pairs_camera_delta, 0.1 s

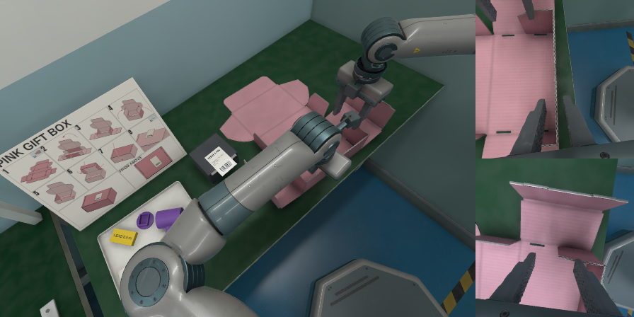R 341 -127 708, 13 48 87, 57 68 -46, 65. L 239 25 631, 40 25 88, 65 60 -46, 30. Base. Camera 1441, -12 -48 -87

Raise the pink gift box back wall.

R: position x=-1 y=+1 z=+4 rotation rx=+0.6 ry=-0.5 rz=+0.3 grip=-1 | L: position x=-43 y=-6 z=-33 rotation rx=-6.1 ry=-6.6 rz=-18.8 | base forward=+0 left=+0 turn_left=+0.0
